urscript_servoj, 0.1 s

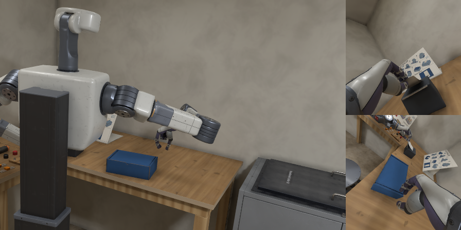R joints 50 63 -56 93 105 -67 -61, 509 -299 1005, 0 0 -100, 20 98 0, 26, tips 15 26 125, 23 68 126, 6 67 126, -10 40 66, -21 39 59. L joints 31 58 -88 113 -67 -75 121, 504 240 972, 85 2 -52, -52 -1 -85, 0, tips 16 -40 123, 23 -51 125, 6 -53 124, -10 -41 57, -22 -41 51. Torso joints 820. Base. Camera -1173 -608 1630, 95 16 -26, 19 -98 10
servoj([0.8682, 1.1009, -0.9848, 1.6174, 1.8281, -1.1716, -1.0679]) # right
rq_move(186) # right
set_thumb([0.015, 0.026, 0.125]) # right
set_index([0.023, 0.068, 0.126]) # right
set_middle([0.006, 0.067, 0.126]) # right
set_ring([-0.010, 0.040, 0.066]) # right
set_little([-0.021, 0.039, 0.059]) # right
servoj([0.5401, 1.0068, -1.5376, 1.9697, -1.1714, -1.3113, 2.1160]) # left
rq_move(255) # left
set_thumb([0.016, -0.040, 0.123]) # left
set_index([0.023, -0.051, 0.125]) # left
set_middle([0.006, -0.053, 0.124]) # left
set_ring([-0.010, -0.041, 0.057]) # left
set_little([-0.022, -0.041, 0.051]) # left
set_torso([0.820])
set_base([0.000, 0.000, 0.0000])

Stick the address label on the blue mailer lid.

servoj([0.8677, 1.0993, -0.9853, 1.6148, 1.8275, -1.1713, -1.0695]) # right
set_ring([-0.010, 0.041, 0.066]) # right
servoj([0.5459, 1.0257, -1.5421, 2.0269, -1.2427, -1.3737, 2.0965]) # left
set_thumb([0.016, -0.046, 0.121]) # left
set_index([0.023, -0.048, 0.124]) # left
set_middle([0.006, -0.050, 0.124]) # left
set_ring([-0.010, -0.042, 0.056]) # left
set_little([-0.021, -0.041, 0.052]) # left
set_base([0.000, 0.000, -0.0004])
